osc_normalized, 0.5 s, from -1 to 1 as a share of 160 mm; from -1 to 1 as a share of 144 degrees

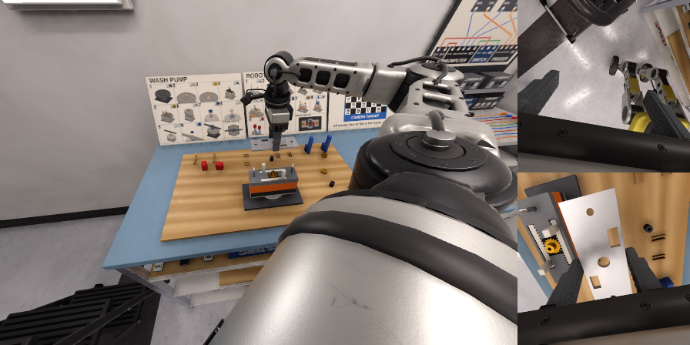R 350 -456 181, 0 0 -100, 73 -68 0, 56. L 288 365 388, 0 0 -100, 0 -100 0, 110. Base. Head -51 45. Camera 92 -63 502, 45 -55 -70, -77 -63 0

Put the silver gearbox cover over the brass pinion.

[-0.282, 0.391, -0.017, -0.001, -0.001, 0.000, 0.17, 0.000, 0.000, 0.000, 0.000, 0.000, 0.000, -1.00, 0.000, 0.000, 0.000, 0.000, 0.000]
